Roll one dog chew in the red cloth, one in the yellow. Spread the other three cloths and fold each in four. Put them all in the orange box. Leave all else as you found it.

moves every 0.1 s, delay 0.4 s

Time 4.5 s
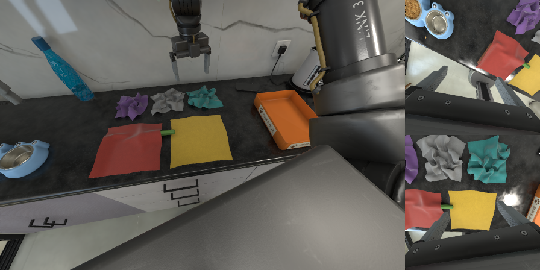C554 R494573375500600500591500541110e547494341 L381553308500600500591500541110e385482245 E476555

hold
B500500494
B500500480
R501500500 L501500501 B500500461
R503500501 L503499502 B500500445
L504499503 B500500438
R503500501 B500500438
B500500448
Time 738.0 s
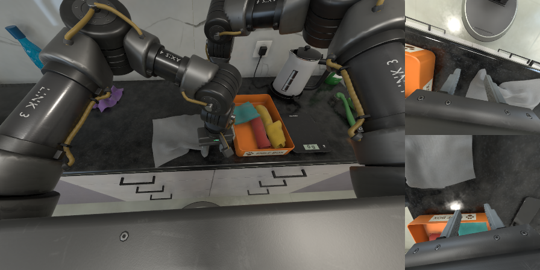C556 R519602370500600499477501597053e565516332 L514618314500600500401500490054e458525326 E497556

R499504495 L465493509500519500500e465488499
R499504494 L463494509500520500500
R499504494 L463495508500520500500
R499505494 L463496509500520500500
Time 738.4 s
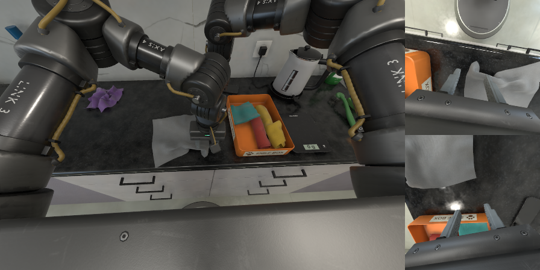C556 R518603369500600500477500597053e565517332 L505614317500600500400500508054e447521326 E497556

R498505494 L466497508500520501500
R499505493 L468498508500520501500
R498506491 L470500508500519500500
R498506490 L472501508500518500500
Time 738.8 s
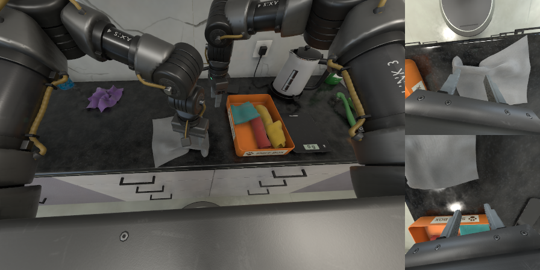C556 R518604367500600500477501597053e566517332 L491612320501600500406501534054e433518325 E497556

R495508488 L472503508500519500500
R494509486 L472504508500520500500
R494511483 L472506508500520500500e475500493
R494511481500499500500 L472507509500521500500
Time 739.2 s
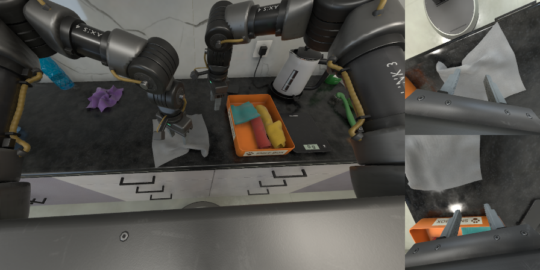C556 R517607364500600500478500597053e567519333 L478611323501600500418501557054e420518323 E497556

R493511481 L473507508501520501500
R493510481 L474507508500520500500
R493510482 L476507507500518500500
R493509484 L479507507500516500500
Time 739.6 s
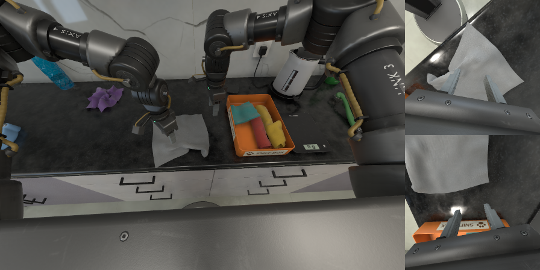C556 R515610358500600500477500597053e568521333 L468613326501600500436501577054e411518321 E497556

R494508487500499500500 L483505505501513500500
R496506489 L486504504500511500500
R498504494 L491502502500507500500
hold
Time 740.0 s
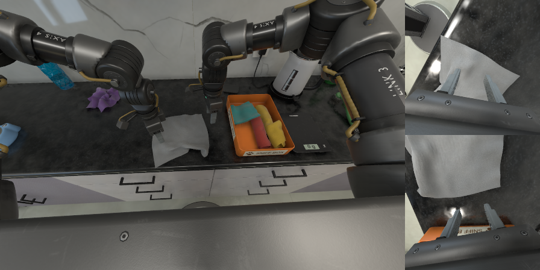C556 R513614351500600500477500597053e567523334 L458616329501600500458501591054e403520318 E497556

hold
hold
hold
L500500500
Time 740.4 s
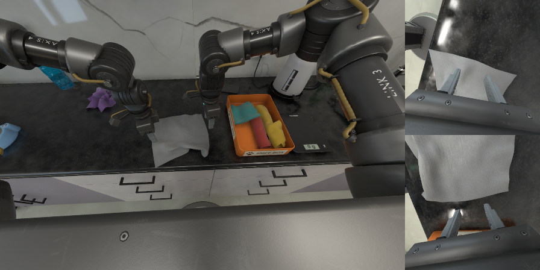C556 R511616347500600500476500597053e566525335 L453617331501600500470500596054e399521317 E497556

R499500492500501500491 L499501500500501501500
R498501480500503500500e500496499 L498504500500502501500
R496502467500505500477 L498507500500504500500
R495502458500506500500 L497509499500505500500
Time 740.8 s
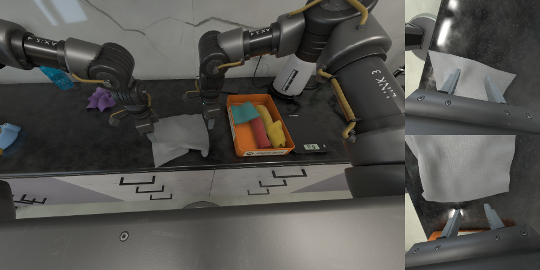C556 R511616347500600500476500597053e566525335 L453617331501600500470500596054e399521317 E497556

R494502454500507501486 L496510499500505500500
R494502454500507501500 L496510500500505500500
R495503459499506500494 L496510500500505500500
R496504467499505500500 L497509499500504501500
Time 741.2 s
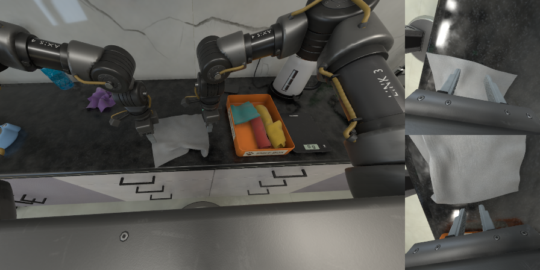C556 R510617336500600500481500598030e566524334 L452620331500600500475500597054e399523318 E497556

R497506476500504500500 L497509499500503501500
R498510484500503500500 L499508500
R499514490499502500500 L500509501500501500500
R499517493499502500500 L500508500
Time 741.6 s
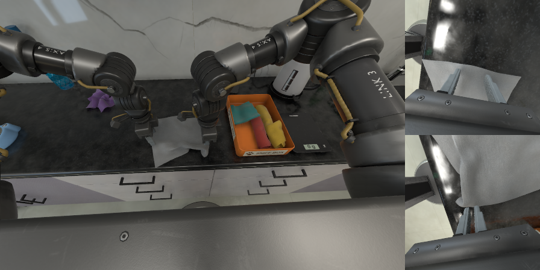C556 R508618320500600500490500599010e562526335 L450624331500600500481500598054e398526318 E497556

R499518495500502500500 L500508500500501500500
R499517495e492511501 L500506500
R499512496 L500504500
hold
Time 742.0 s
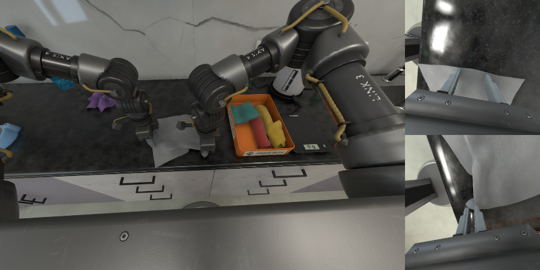C556 R507623316500600500493500600010e559530335 L450627331499600500483500599054e399528319 E497556

L500501499
hold
R501500500500500500497
hold
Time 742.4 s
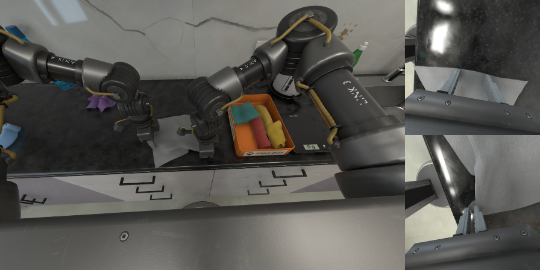C556 R507628314500600500495500600010e557534336 L450629331499600500484500599054e399530320 E497556

R500500500
hold
R500500500500500500505
L500501500
R500501500
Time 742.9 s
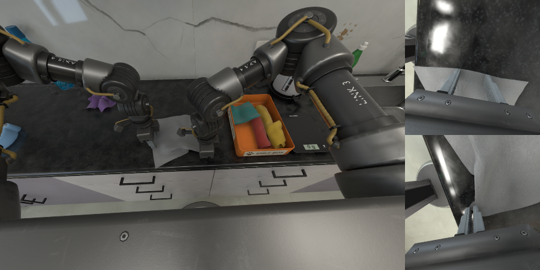C556 R507628314500600500495500600004e557534336 L450629331499600500484500599054e399530320 E497556

R500502500 L500502500
R500503500
L500502500500500500497
R500502500 L500502500500500500509
hold
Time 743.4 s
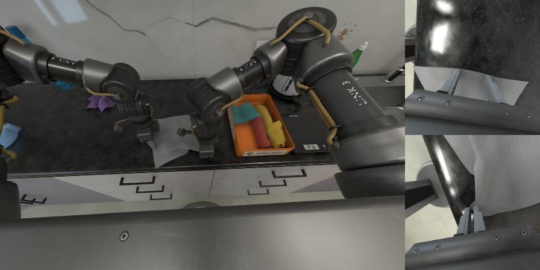C556 R507629314500600500495500600008e557534336 L450629331499600500484500599054e399530320 E497556

R501502500
R504502500
R507502499
R510502499
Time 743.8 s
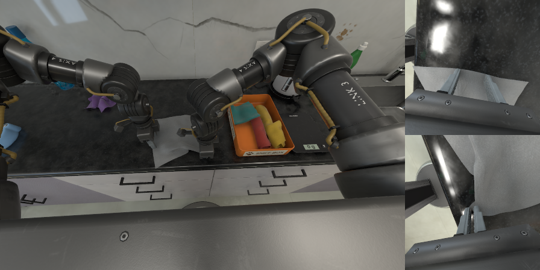C556 R507629314500600500495500600008e557534336 L450629331499600500484500599051e399530320 E497556

R512502498
R513502498
R513502498
R513502498
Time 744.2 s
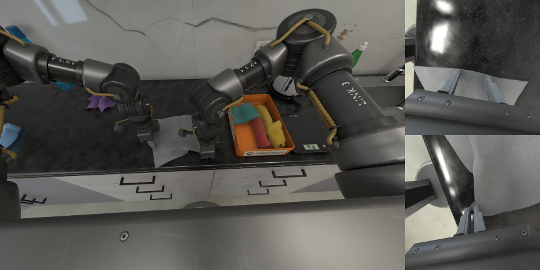C556 R508629314499600500494500600008e559534336 L450629331499600500484500599053e399530320 E497556

R514502498
R514502498
R513502499
R510502499
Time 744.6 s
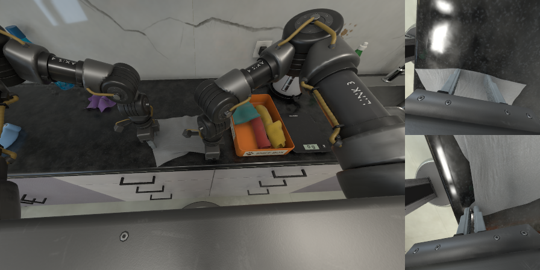C556 R512629313499600500494500600008e563534337 L450629331499600500484500599053e399530320 E497556

R508502499
hold
hold
hold
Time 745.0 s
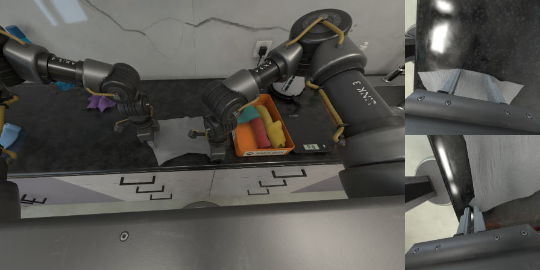C556 R517629312499600500494500600008e567535337 L450629331500600500484500599053e399530320 E497556

R501494500499498499506 L499494502500498500497
R500486500499496499512 L499486503500496500500
R498481501500493499500 L499481504500494499496
R497482500500492499508 L499481504500492499500
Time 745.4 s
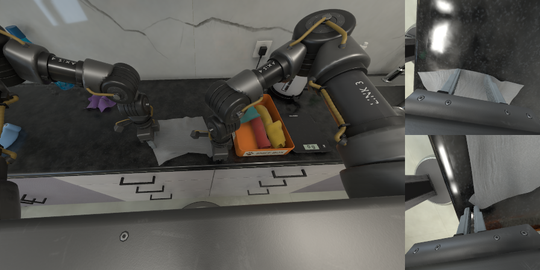C556 R518629312499600500494500600008e568535337 L450629331500600500484500599053e399530320 E497556

R495485499500490499500 L499486506500490500500
R494489499499489500503 L500491508500489500500
R491492500499486500500 L501495511500487500500
R488493499499485500504 L500495513500485500496
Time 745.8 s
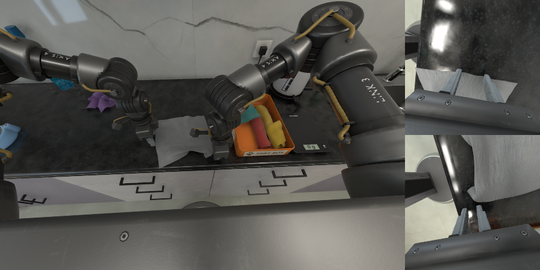C556 R518624312500600500488500599024e567529336 L450624332500600500478500598049e397526318 E497556

R485493498499483500500 L500496514500483500500
R483494498499482500503 L500496515500482500500
R482494498499481500500 L500497516500481500500
R481495498499480501500 L500497518500480501500
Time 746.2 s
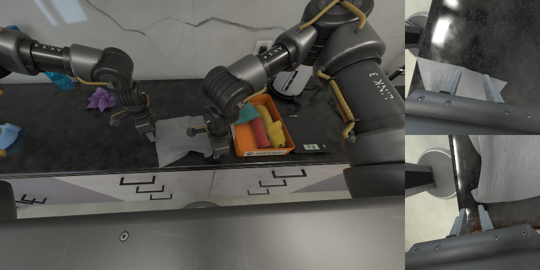C556 R515620312501600499472501596031e565526335 L450621335500600500462500593045e397525318 E497556

R480496498499480501500e482494496 L500497517500480500500
R479497498499480501504 L500497517501481500497
R479497498499480501500 L500498516501481500500
R479497497499480501500 L500499514500482500500e507499503
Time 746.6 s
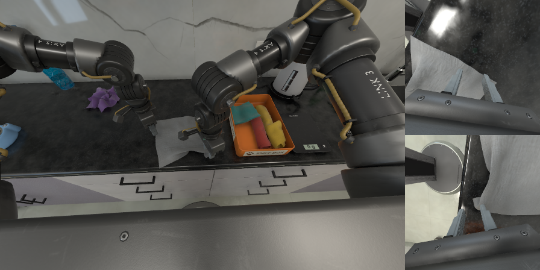C556 R508617311501600498449503586034e559525334 L450619341501600500441500580045e399525319 E497556

R481498498499480501500 L501499512500484500500
R482499498499481501500 L501499510500486500500
R483500498500482501500 L500500508500487500500
R482501498500483501500 L500501507500487500500
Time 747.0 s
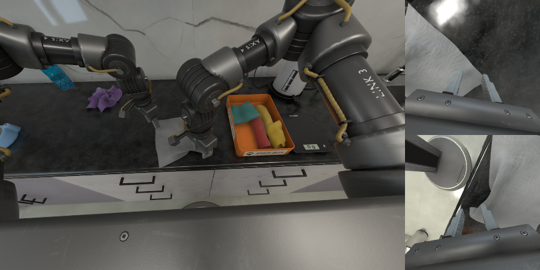C556 R500616310501600496428503569038e552523333 L450618348500600500422500562042e401526320 E497556

R482502498501482501500 L500501506500488500500
R482502499500482501500 L501501505500488500497
R482503498501481501500 L501502505500489500497
R481503498501481501500 L501502505500489500500
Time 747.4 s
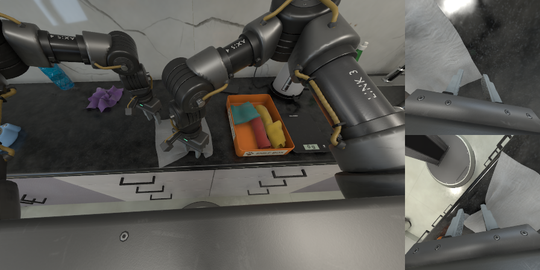C556 R493616310501600496412503548038e545523331 L450618352500600500411501546042e402526320 E497556

R481504498501480501500 L501503505500489500500
R481504499500481500500 L501503504500490500500
R482505498500481500500 L500503504500490501500
R482505498501482501500e481498491 L500503504500490501500
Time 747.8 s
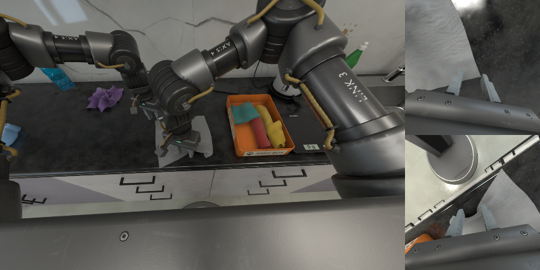C556 R486617309501600497403502525038e538523329 L450619354501600500405501531039e403528321 E497556

R483506498501482501500 L500503503500490500500
R483505499501483501500 L501503503501491500500
R484505499501484501500 L501502503501492500500
R485504499501485500500 L501502503500493500500
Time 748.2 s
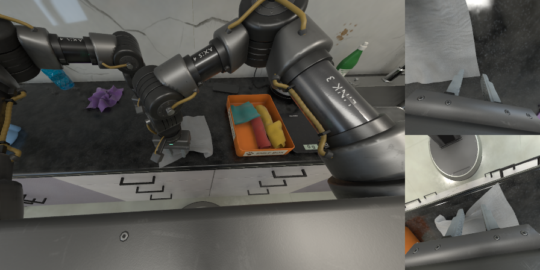C556 R479619308501600497400501499038e530523326 L450620356500600500401500517039e405529322 E497556

R487504499501486500500 L501502503500493500500
R488504499500488500500 L501503503500494500500
R490503499500490501500 L500502502500494500500
R492502499500491501500e495508499 L500502502500495500500
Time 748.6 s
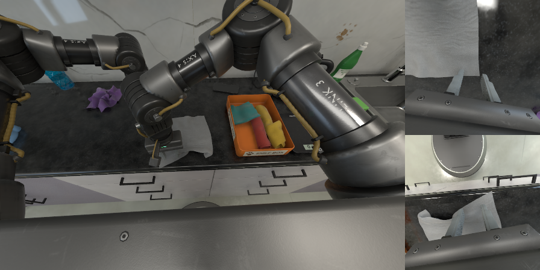C556 R472621308501600499403500476038e524523323 L450621357500600500400500505039e405531322 E497556

R495501499
R498501499
hold
hold
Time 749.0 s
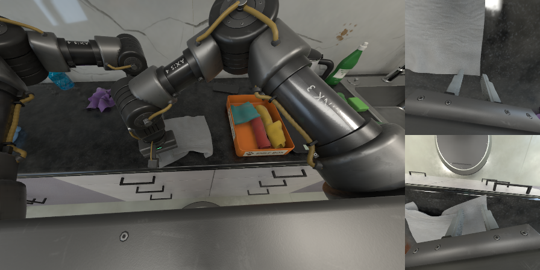C556 R468622308501600499408500461038e520524321 L451622358500600500400500497039e406532323 E497556

R499504498501501500500e500510503 L502504501500496500500
R498508496501503500500e498523505 L503508502500492500500e506501502
R497511495501504500500e498531506 L504512503500489500500e508500503
R498511496e499530505 L504511503500490500500e507500503
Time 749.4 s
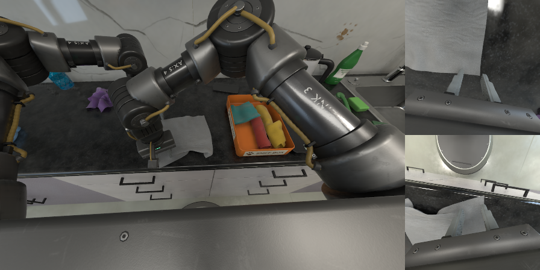C556 R467622307500600499409500458038e520525321 L450622358500600500400500495039e405532323 E497556

R499510497e499524504 L503510502500492500500e504504502
R500509498500501500500e499519502 L501508501500495500500
R499506499e501512502 L500506500500497500500
R500504500e499508500 L500505500500498500500
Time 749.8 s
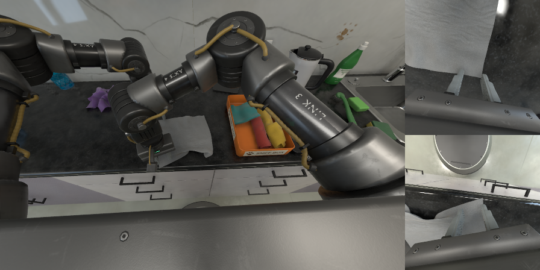C556 R466626306500600500408500462038e520535323 L452626359500600500401500483039e408533324 E497556

R500503499
hold
hold
hold
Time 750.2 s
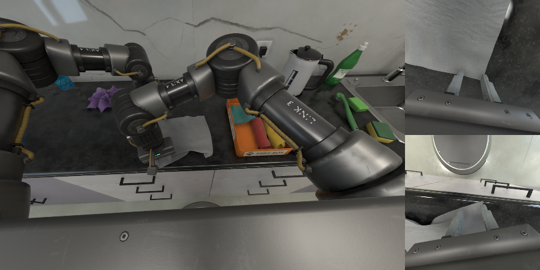C556 R466628305500600500407500463038e520541324 L452629359500600500403500478039e409534324 E497556

hold
L500500500
R500502500 L500502500
R500503500 L500504500
R500504500 L500505500
R500505500 L500505500
hold
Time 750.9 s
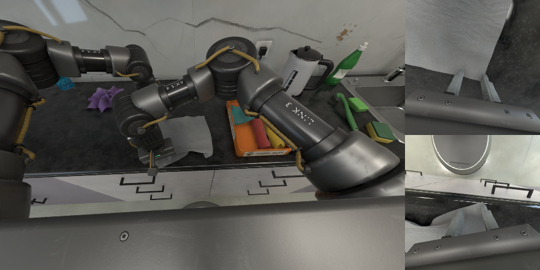C556 R466630305500600500407500463038e520542324 L452629359500600500403500478039e409535325 E497556

R500504500500500500496 L500505500500500500495
hold
R500503500 L500504500499500500495
L499504500499500500500
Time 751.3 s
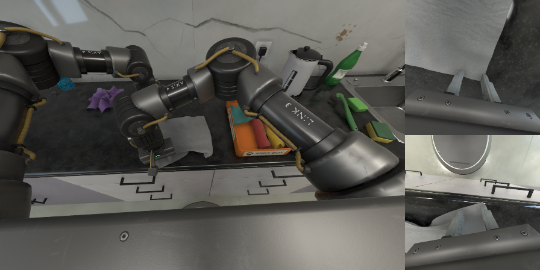C556 R465630306500600501407500463038e519542324 L452630360500600500403500477039e408536325 E497556

R500504501499500500495 L499504500500500500495
L499505500500500500500
L500504500
R500503501
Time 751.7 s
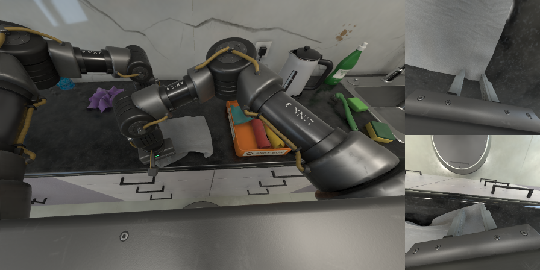C556 R465630305500600501407500463035e519542324 L452630360500600500403500478035e409535325 E497556

R500503501500500500495 L500505500500500500495
hold
R500504500 L499504500
hold
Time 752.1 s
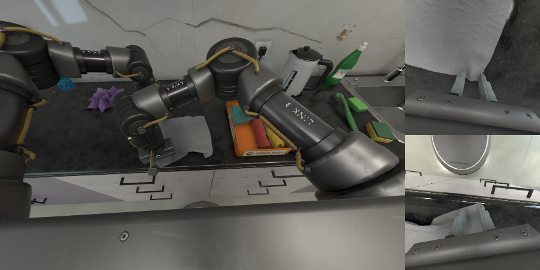C556 R465630306500600500407500463030e520542324 L452630360500600500403500477030e409536325 E497556

R500504500500499500495 L499505500499500500496
hold
R500503501
L499504500
R500504501500500500495 L499504500500500500495
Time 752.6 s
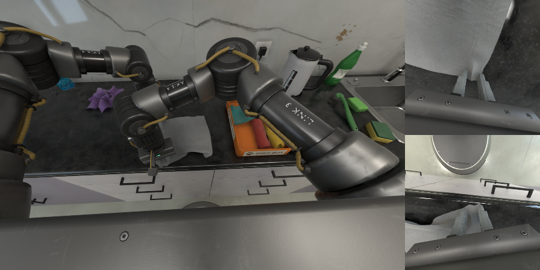C556 R465630306500600500407500463021e520542324 L452630360500600500403501477021e408536325 E497556

hold
L499505500
hold
R500504500499500499495 L499505500500500501495
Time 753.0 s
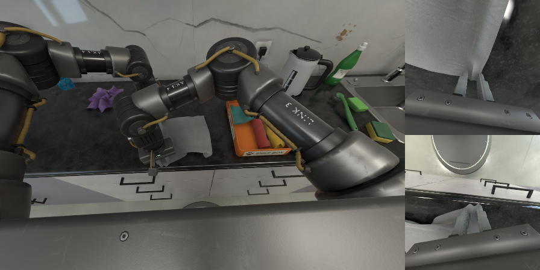C556 R466630306500600501408500462016e520542324 L452630360501600500403501477016e408536325 E497556

hold
hold
R500503500500500500500 L499504500
R500504500500500500494 L499504500499500500494
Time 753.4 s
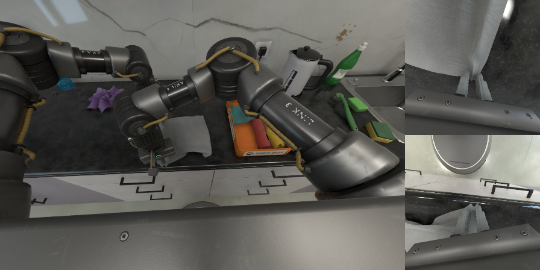C556 R465630306500600501408500462012e519542324 L452630360500600500403501477012e408536325 E497556

R500504501500500500494 L499505500499500500494
hold
hold
L499504501
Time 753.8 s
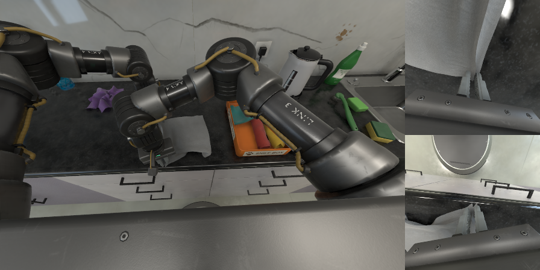C556 R465630305500600500408501462003e519542324 L452630360500600500403500477003e408536325 E497556

L499505501
hold
R500503501
hold
R500504501
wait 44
R503497501499501500500 L501497500500499500500
R507489501499503500500e507484502 L504490500
R510481501499504500500e510472502 L507481500499498500500
R512475499499503500500e512464501 L509475498499497500500
R513472498499503500500e514465501 L509472497499497500500
